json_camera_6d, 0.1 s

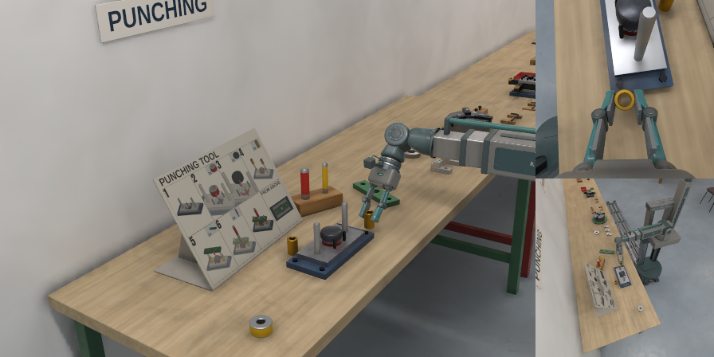R 279 98 1712, -37 92 -10, -73 -23 64, 27. Base. Camera 1686, -6 -92 -39
{"arm": {"position": [0.279, 0.098, 1.712], "rotation": [-0.572, -0.311, -0.759, -0.730, -0.228, 0.644], "gripper": 0.027}, "base": [0.000, 0.000, 0.000]}

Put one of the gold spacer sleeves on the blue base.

{"arm": {"position": [0.265, 0.054, 1.678], "rotation": [-0.616, -0.326, -0.717, -0.674, -0.253, 0.694], "gripper": 0.000}, "base": [0.000, 0.000, 0.000]}
